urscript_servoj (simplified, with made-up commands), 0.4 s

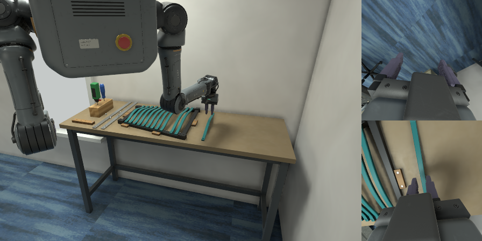R joints 5 0 56 93 -1 -84 -17, 330 -601 95, 18 -14 -97, -62 -79 0, 23. L joints -29 -5 9 128 4 -99 -14, 259 295 133, 0 0 -100, 0 -100 0, 94. Torso joints 584. Base. Camera -797 54 641, 84 -34 -42, -38 -93 0
right: servoj([0.0912, 0.0040, 0.9775, 1.6216, -0.0234, -1.4574, -0.2934])
right: rq_move(191)
left: servoj([-0.5019, -0.0796, 0.1639, 2.2360, 0.0619, -1.7289, -0.2430])
left: rq_move(0)
set_torso([0.584])
set_base([0.000, 0.000, 0.0000])

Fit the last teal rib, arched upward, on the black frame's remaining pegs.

right: servoj([0.1190, 0.1401, 0.8794, 1.3491, 0.0169, -1.5230, -0.2375])
set_base([0.000, 0.000, -0.0001])
